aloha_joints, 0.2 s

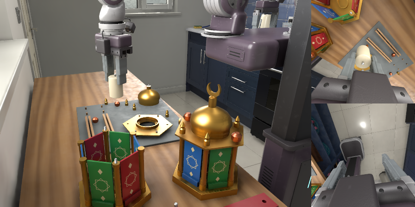R joints 13 0 24 122 0 34 -13, 330 -248 328, 0 0 -100, 0 -100 0, 94. L joints 88 15 34 103 2 28 30, 77 531 253, 1 0 -100, 87 49 1, 38. Torso joints 862. Base. Camera -602 691 464, 85 -36 -39, -39 -92 0
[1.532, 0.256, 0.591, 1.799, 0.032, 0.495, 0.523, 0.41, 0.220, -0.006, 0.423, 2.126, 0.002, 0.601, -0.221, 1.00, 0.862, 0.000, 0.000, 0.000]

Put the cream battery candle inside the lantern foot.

[1.670, 0.310, 0.561, 1.726, 0.000, 0.538, 0.414, 0.30, 0.219, -0.007, 0.423, 2.126, 0.001, 0.600, -0.220, 1.00, 0.862, 0.000, 0.000, 0.000]
